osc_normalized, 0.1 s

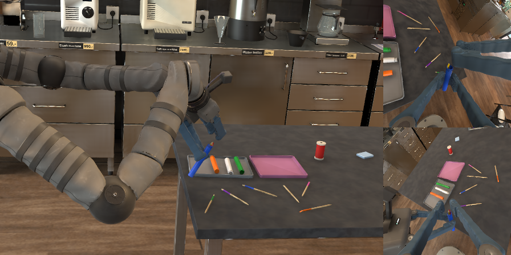R 641 -324 185, 66 23 -72, 9 -97 -23, 15. L 610 -304 112, 9 -73 -68, -79 -47 40, 14. Camera -271 -1370 699, 58 74 -35, 80 -60 7

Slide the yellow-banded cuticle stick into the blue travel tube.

[-0.013, -0.009, 0.009, -0.069, 0.042, 0.032, 0.69, -0.047, 0.060, 0.016, -0.003, -0.114, -0.029, 1.00]
